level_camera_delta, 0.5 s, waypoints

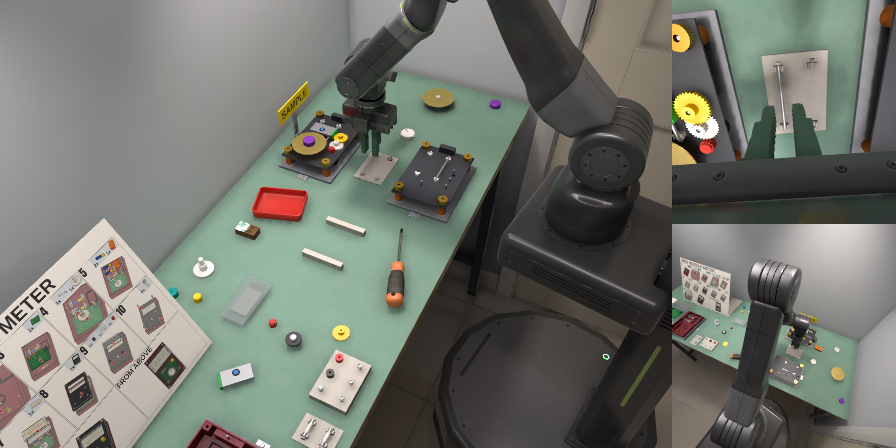R 34 892 1060, 1 100 0, 88 -1 -48, 16. Base. Camera 947, -4 73 68, 100 5 0

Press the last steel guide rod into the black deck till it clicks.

R498508501500500501500 B500500500
